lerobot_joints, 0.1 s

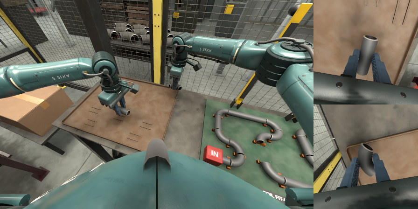R joints 92 15 -101 61 -84 82 -25, 579 -95 79, 1 0 -100, -94 33 -1, 28. L joints 84 43 -89 110 -95 88 132, 422 156 76, 0 0 -100, -90 43 0, 26. Torso joints 334. Base. Head 0 49. Camera 107 1 469, 66 0 -75, 0 -100 0
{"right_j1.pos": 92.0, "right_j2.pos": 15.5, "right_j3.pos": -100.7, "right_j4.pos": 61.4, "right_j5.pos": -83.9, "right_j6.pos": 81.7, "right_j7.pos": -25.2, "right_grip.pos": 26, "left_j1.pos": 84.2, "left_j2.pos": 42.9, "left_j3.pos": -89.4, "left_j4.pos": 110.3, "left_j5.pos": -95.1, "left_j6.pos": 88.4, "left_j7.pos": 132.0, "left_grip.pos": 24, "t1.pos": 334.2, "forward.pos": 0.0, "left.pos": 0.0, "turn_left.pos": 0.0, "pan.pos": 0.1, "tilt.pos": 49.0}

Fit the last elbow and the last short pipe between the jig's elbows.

{"right_j1.pos": 94.4, "right_j2.pos": 26.9, "right_j3.pos": -101.2, "right_j4.pos": 77.5, "right_j5.pos": -84.3, "right_j6.pos": 82.0, "right_j7.pos": -17.3, "right_grip.pos": 1, "left_j1.pos": 85.7, "left_j2.pos": 35.3, "left_j3.pos": -89.3, "left_j4.pos": 110.0, "left_j5.pos": -93.8, "left_j6.pos": 89.6, "left_j7.pos": 127.6, "left_grip.pos": 1, "t1.pos": 336.7, "forward.pos": 0.1, "left.pos": 0.0, "turn_left.pos": 0.0, "pan.pos": 0.1, "tilt.pos": 49.0}
